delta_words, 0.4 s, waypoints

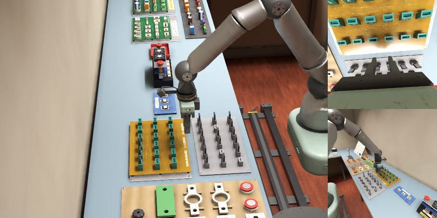R 39 1096 1617, -1 100 0, -5 0 100, 34. Base. Camera 1984, -2 53 85, 100 4 0

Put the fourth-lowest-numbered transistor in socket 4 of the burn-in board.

R right 159 down 8 away 31 tipaway 0 B500500500
